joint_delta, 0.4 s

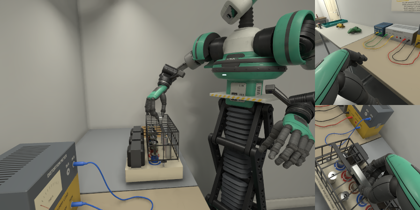R joints 24 58 -43 131 34 -75 62, 391 -153 226, -6 14 -99, 100 0 -6, 11, tips 19 36 124, 22 66 125, 5 57 120, -11 48 112, -27 83 110. L joints -47 19 12 140 3 -35 60, 341 279 201, 50 -32 -81, -78 -57 -25, 96, tips 15 12 123, 21 -106 124, 4 -106 125, -13 -107 122, -28 -104 102. Torso joints 462. Base. Camera 833 463 411, -56 -81 -18, -82 57 -1

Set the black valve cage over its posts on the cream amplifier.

R497500499497497505499489t499525489i499489497m500492495r500495497l500500500 L499500500500500500500500
